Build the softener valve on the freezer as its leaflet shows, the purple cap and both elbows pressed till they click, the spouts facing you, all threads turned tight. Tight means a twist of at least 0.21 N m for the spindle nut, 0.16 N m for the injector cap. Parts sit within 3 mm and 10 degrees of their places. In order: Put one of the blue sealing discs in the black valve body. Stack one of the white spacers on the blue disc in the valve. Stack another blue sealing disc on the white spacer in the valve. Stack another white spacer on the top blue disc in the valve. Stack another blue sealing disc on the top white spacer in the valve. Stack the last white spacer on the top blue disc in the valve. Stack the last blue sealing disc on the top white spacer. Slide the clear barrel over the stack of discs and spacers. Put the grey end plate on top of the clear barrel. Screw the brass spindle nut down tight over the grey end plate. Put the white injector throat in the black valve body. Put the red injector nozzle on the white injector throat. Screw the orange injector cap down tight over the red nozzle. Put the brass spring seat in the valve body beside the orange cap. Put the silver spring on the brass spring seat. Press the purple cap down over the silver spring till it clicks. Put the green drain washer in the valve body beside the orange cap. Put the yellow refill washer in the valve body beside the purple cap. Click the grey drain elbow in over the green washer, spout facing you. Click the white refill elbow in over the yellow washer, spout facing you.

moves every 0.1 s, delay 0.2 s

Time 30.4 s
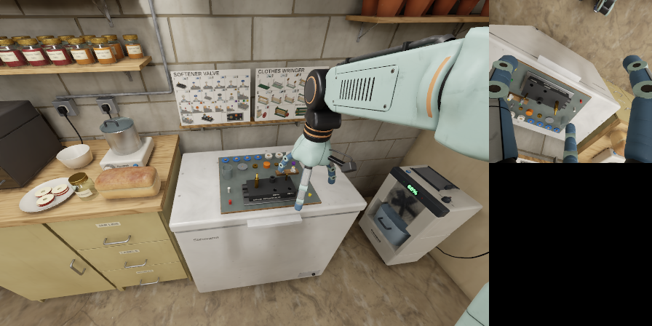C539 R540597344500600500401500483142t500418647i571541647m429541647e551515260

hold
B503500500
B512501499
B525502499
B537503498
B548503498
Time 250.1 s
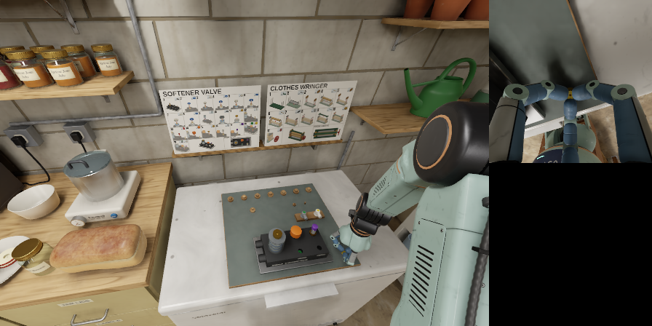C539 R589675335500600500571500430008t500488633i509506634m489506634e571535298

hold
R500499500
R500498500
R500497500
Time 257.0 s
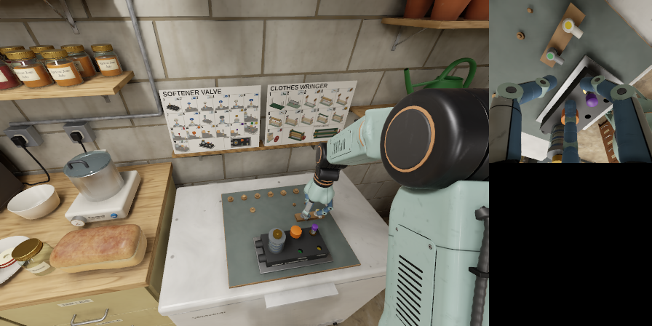C539 R561648361500600500525500403033t500473646i520511646m480512646e555530294

R499505512500502500500t500503501
R499505512500502500500t500503501
R499504511500502500500t500501500i499499500m501499500
R499505510500502500500t500504498i495496498m506497498
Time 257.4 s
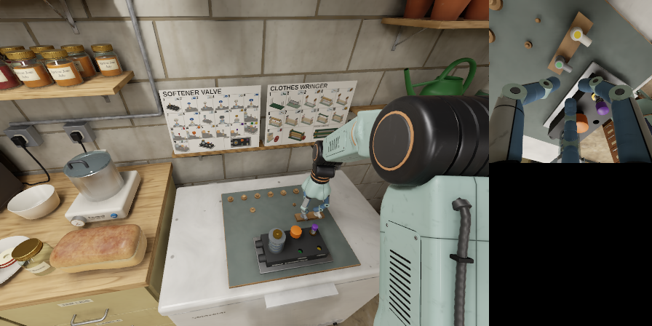C539 R560650366500600499522499402029t500476647i518511646m481511646e555534298

R499505509501502500500t500502499i499499499m502499499
R499506508t500501501i502501501m498501501
R500505506t500500501
R500506504500501500500
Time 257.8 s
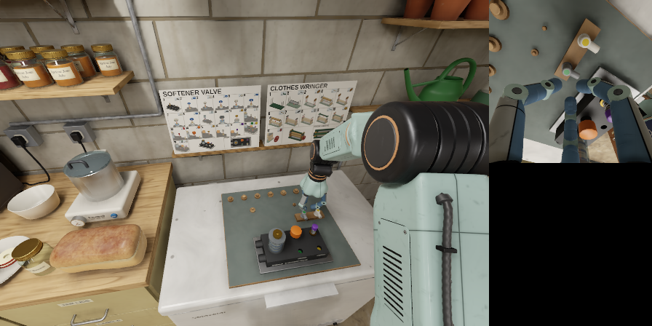C539 R560653370500600500519500402024t500478646i516509645m484509645e555536302

R500506502
R500505502
R500504501
R500504500
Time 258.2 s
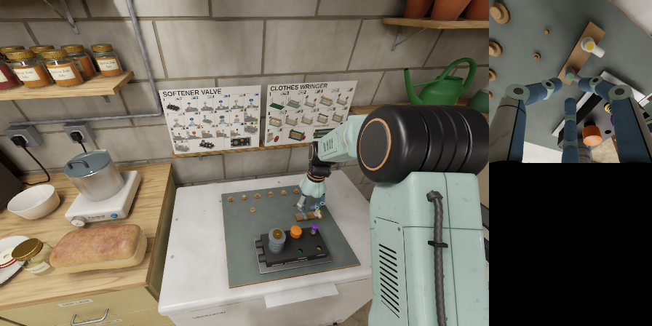C539 R560655371500600499518499402027t500478647i518510646m481511647e555538304

R500503500
R500502500
hold
hold
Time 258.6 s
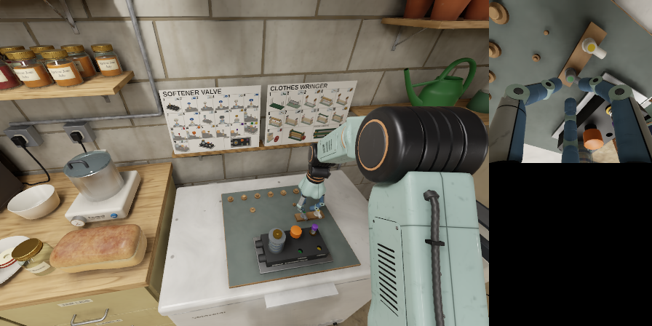C539 R560656371500600500518500402027t500478647i518510646m481511647e555539304

hold
R500506500
R500513500
R500519500
R500520500
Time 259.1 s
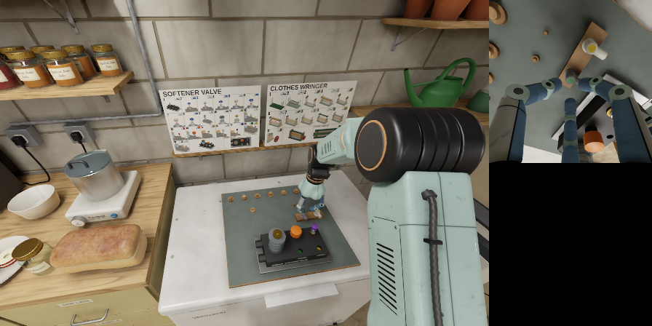C539 R560659371500600499518499402027t500478647i518510646m481511647e555540305

R500517500
R500511500
R500505500
hold
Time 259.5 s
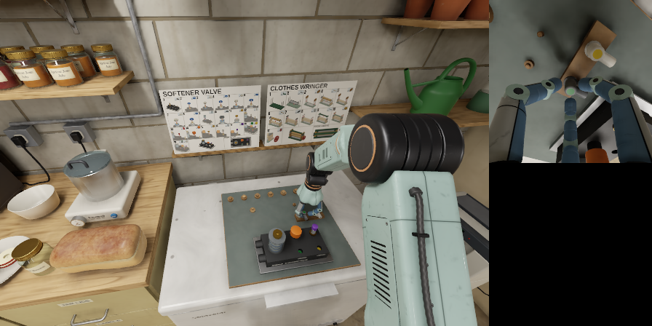C539 R560666371500600499518499402027t500478647i518510646m481511647e555543309

hold
Rt500505500i496498500m504498500
hold
Rt500505500i496498500m505497500
Rt500505500i496498500m505497500
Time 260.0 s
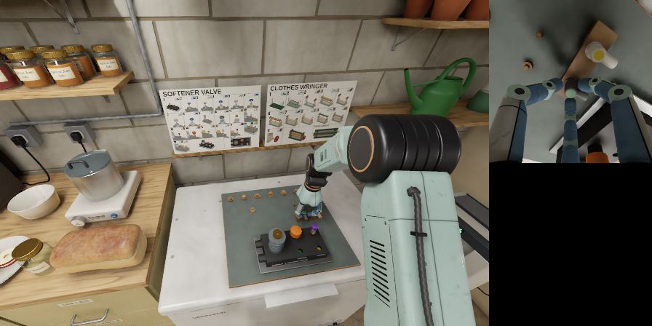C539 R560666371500600500518500402021t500482647i516509647m484509647e555543309

Rt500505500i496498500m505497500
Rt500501500i496497500m501500500
Rt500503498i496498497m504497497
Rt500505497i493496496m507496496
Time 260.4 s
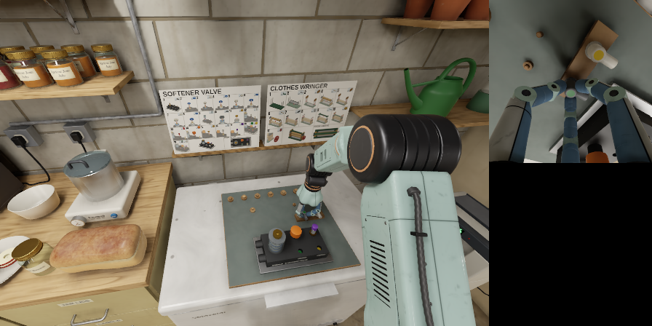C539 R560666371500600500518500402015t500485647i514508647m487508648e555543309

Rt500504498i496498497m505497497
R500497500
R500492500
R499484498
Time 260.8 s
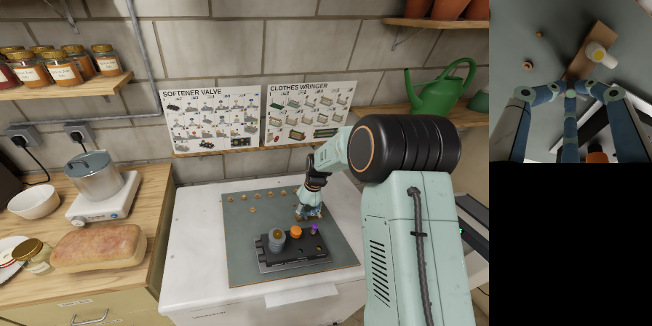C539 R560666371500600500518500402014t500485646i513508646m487507647e555543308

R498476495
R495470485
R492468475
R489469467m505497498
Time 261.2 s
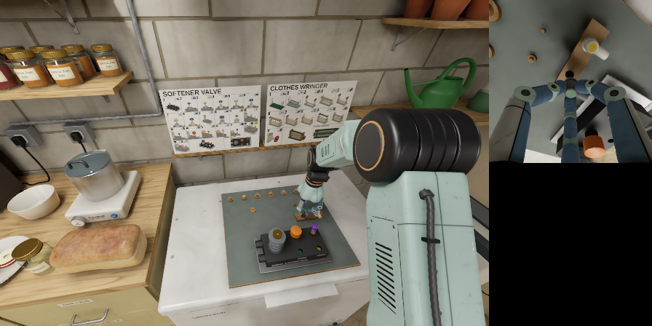C539 R559657368500600500518500402014t500485646i513508646m487507647e555537302

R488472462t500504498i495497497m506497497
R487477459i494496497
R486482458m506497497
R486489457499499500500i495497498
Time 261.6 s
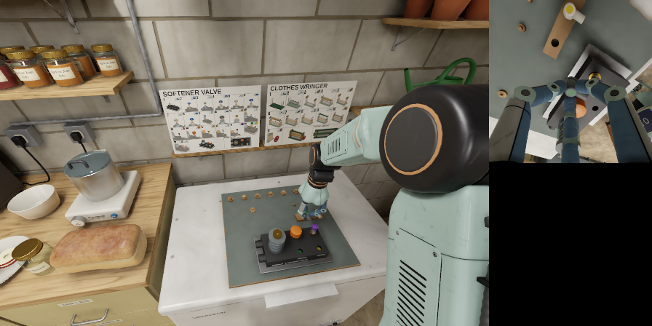C539 R554645353500600500518500402012t500486646i512507646m488506646e552525286

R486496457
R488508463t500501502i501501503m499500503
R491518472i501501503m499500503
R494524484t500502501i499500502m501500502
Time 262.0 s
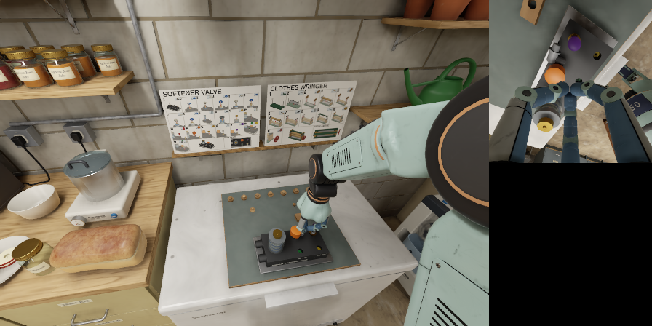C539 R549643335501600500519500402003t500489645i508505645m492504645e551519273

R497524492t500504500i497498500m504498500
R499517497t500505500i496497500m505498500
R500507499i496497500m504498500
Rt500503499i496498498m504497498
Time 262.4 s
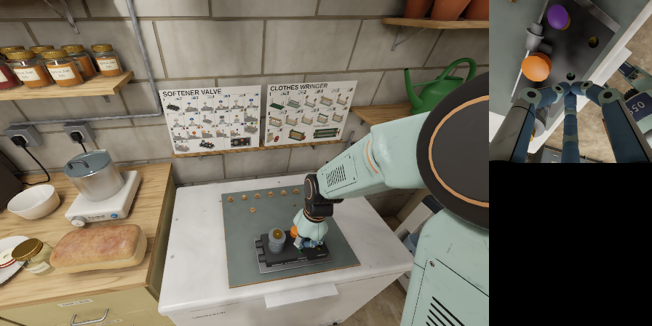C539 R547652329500600499519499402000t500492647i508504647m493504647e550520276

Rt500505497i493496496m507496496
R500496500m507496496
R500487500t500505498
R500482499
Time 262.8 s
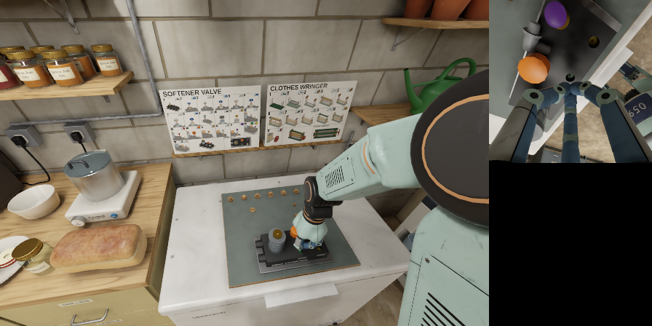C539 R547652330500600500519499402000t500493647i507504647m494504647e550520276

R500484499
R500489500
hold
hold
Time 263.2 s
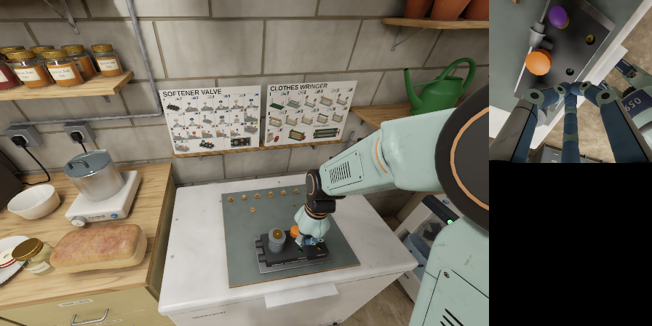C539 R547645329500600500519500402000t500493647i507504647m494504647e550518271

hold
Rt500519485i511506500m489506500
Rt500530472i511506499
Rt500532468i511505499m489505499
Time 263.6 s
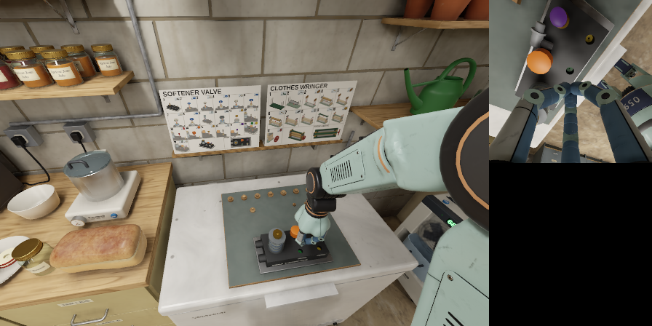C539 R547645329500600499519499402000t500495646i508506647m493506647e550518271

Rt500520471i513507500m488506499
Rt500508483i513508501m487507500
Rt500502488m489506500
Ri506503500
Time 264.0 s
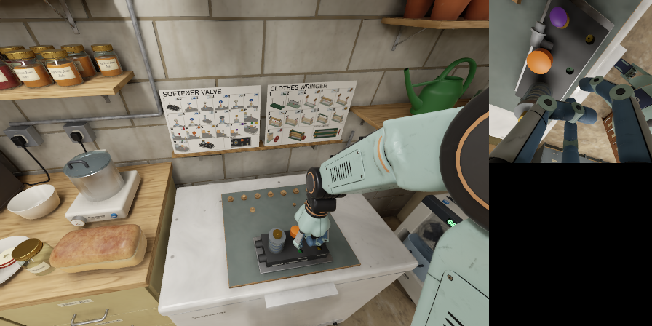C539 R547645329500600499519499402039t500529608i524514647m478513647e550518271

Rt500499496
Rt500499497
hold
hold
hold
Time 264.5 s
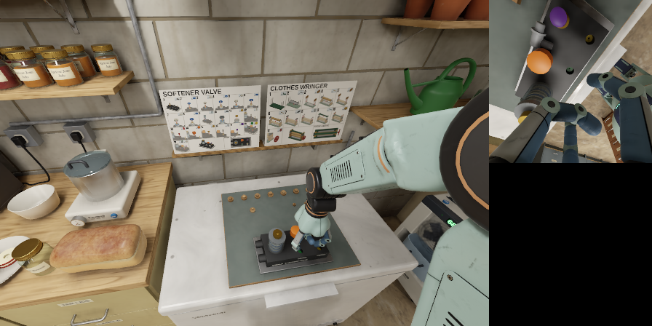C539 R547645329500600499519499402047t500528600i529517647m471517647e550518271

R500500504500493500500
R499500508500486499500t500500501
R499500509500483499500
R499500507500482499500t500500502
R500500507500481499500
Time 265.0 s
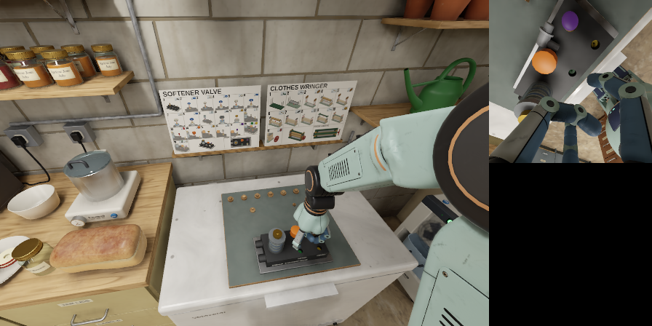C539 R547645332501600500535499406047t500528601i530517647m471517647e550519273

R500500507500481499500
R499501506500482499500
R499501506500482499500
R500501507500482499500
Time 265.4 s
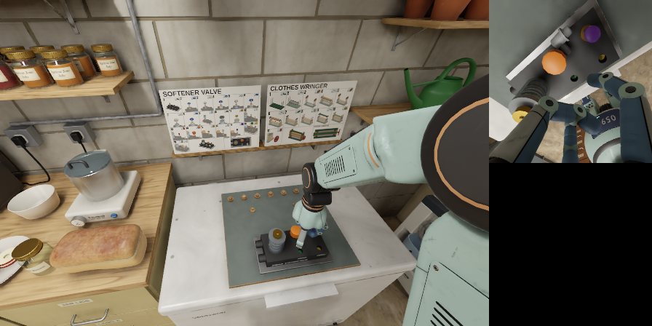C539 R547645335503600500560498420048t500528602i530517647m471517647e550520275

R500501507500482499500
R499501506500482499500
R499501506500482499500
R500501506499482499500
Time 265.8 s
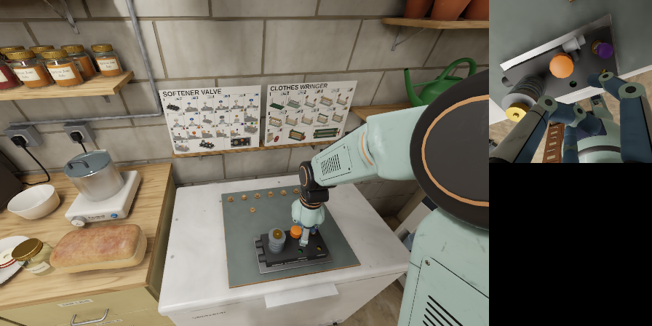C539 R547646338504600501579497439048t500528602i530517647m471517647e549520277

R500501507499481499500
R500502507499482499500
R499502506500482499500t500501500
R499501506500482499500
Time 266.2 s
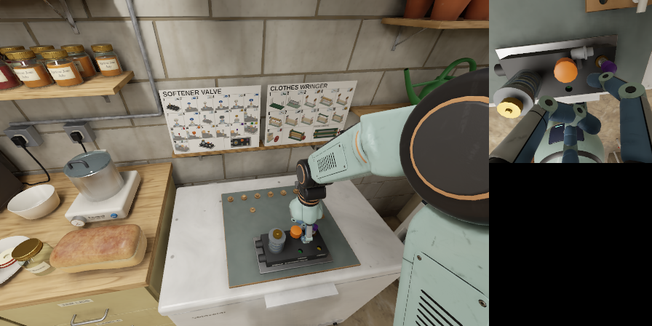C539 R546646341505600500593495463047t500528603i530517647m471517647e549522279

R500502506499482499500
R500503506499482499500
R500503506499482499500
R500503506499482499500
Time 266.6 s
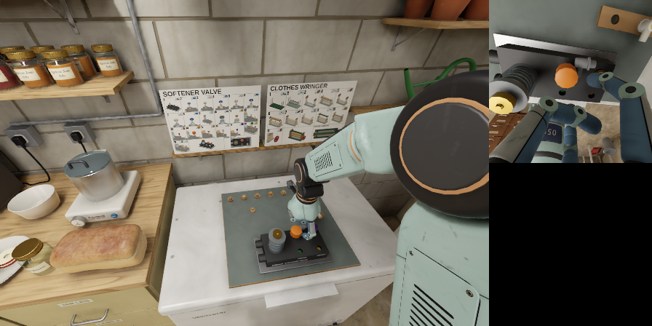C539 R546647343506600501599494489048t500529603i530517647m471517647e548523281

R500504505499482499500
R500505504499482499500
R500506504499483499500
R500508503500488499500
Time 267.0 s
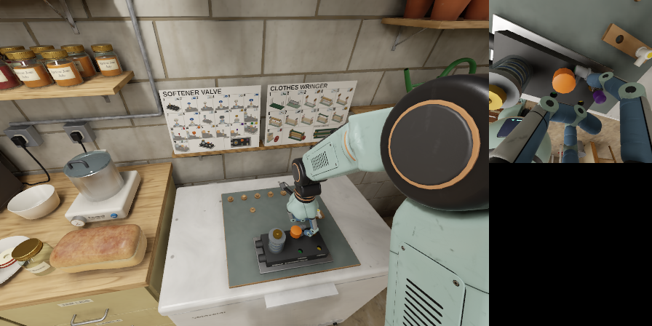C539 R546649345508600501598492517048t500529603i530517647m471517647e548524284

R501510502500493499500
R501507501
R500502501500499500500
R500500500
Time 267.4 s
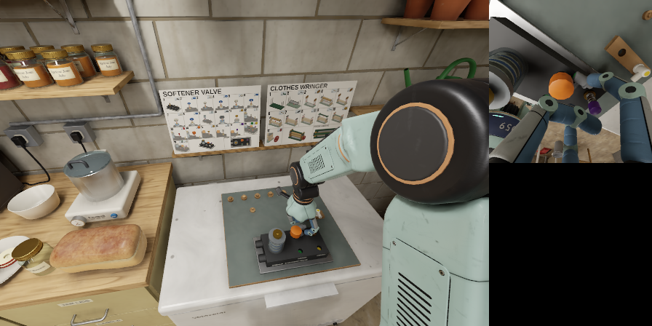C539 R546652346509600502595491529048t500529603i530517647m471517647e548526287

hold
R500501500t500499499
R499505500500501500500
R499510500500502500500t500500501
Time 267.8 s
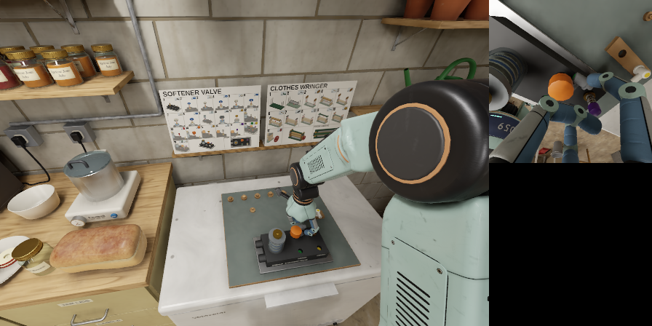C539 R546653346508600502595491530048t500529602i530517647m471517647e548526287

R499513500500502500500t500500501
R500514500500502500500
R500511500
R500508500t500500499
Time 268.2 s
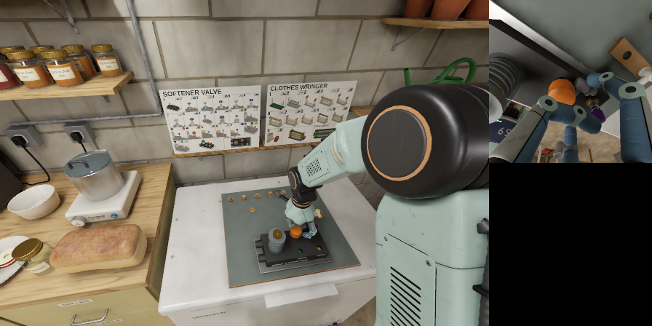C539 R546658346508600502596491527048t500528603i530517647m471517647e547528290

R500505500
hold
Rt500500501
Rt500500501
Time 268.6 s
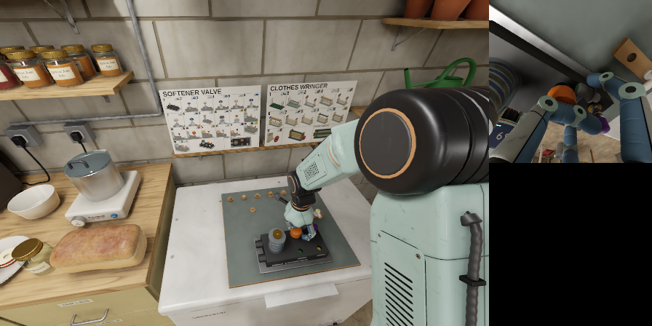C539 R546660346509600502596491527048t500528602i530517647m471517647e547529292

Ri497499501m502499501
hold
Rt500500499
Ri498499501m502498501
Ri498498501m502498501
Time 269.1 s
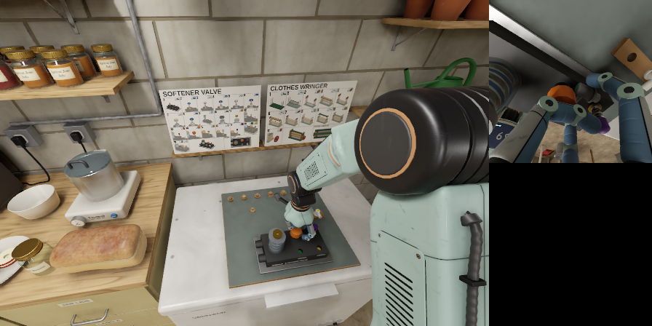C539 R546660346508600502596491527045t500528603i527516648m472516647e547529292

Ri498498501m502499501
Rt500500501i498498501m503499501
Ri497499501
Rm503499501
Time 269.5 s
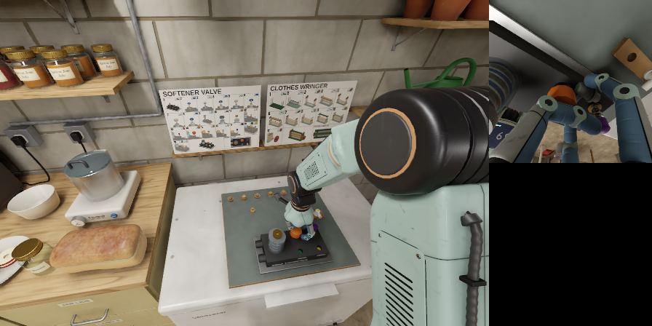C539 R546660346508600502596491527042t500528602i526514649m474515649e547529292

Rt500500499
Ri497500501
Rm503499501
Rt500500501
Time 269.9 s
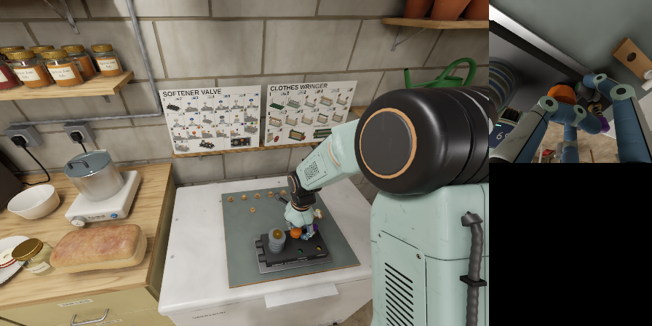C539 R546660346509600502596491527041t500528602i525514650m475514650e547529292

Rt500500501
R501501500i496499499
R503501501m502500500
R504500501t500500499
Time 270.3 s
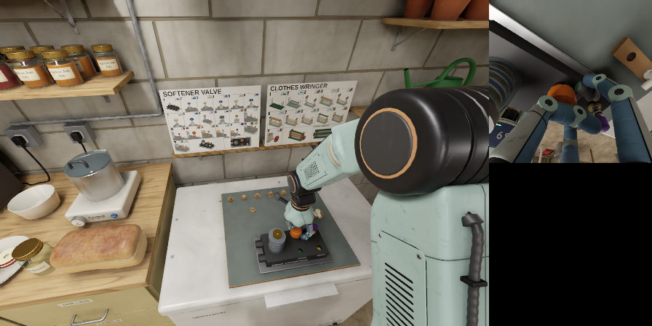C539 R546659346509600502596491527040t500528603i525514651m476513651e547529291

R504498500m502502500
R502495500
R500492500i497500499m503500499
R497484501t500500501
